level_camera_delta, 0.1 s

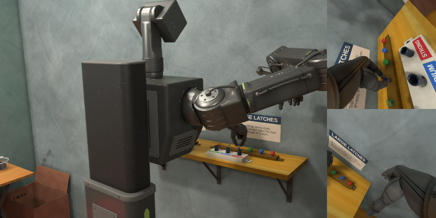R 446 267 1306, 0 100 0, 67 0 74, 81, tips 13 -10 103, 18 89 104, 3 90 105, -11 90 102, -24 88 86. L 308 465 1478, 5 94 34, -99 0 15, 1, tips 12 -29 104, 13 -48 106, 5 -37 56, -9 -35 50, -18 -34 46. Camera 504, -1 20 98, 100 3 0

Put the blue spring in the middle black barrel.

R500500500500500500500 L482470482500500500499t500493498i501507498m500500499r500500499l500500500
